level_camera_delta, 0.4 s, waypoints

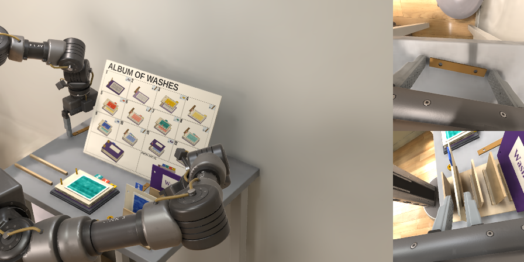R -116 1040 1257, -67 68 29, 58 24 78, 20. L -391 1122 1765, 0 100 0, 74 0 68, 106. Camera 1136, -1 54 84, 100 2 0

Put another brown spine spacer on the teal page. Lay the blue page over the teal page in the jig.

R498507499500500500480 L500502499500500500486
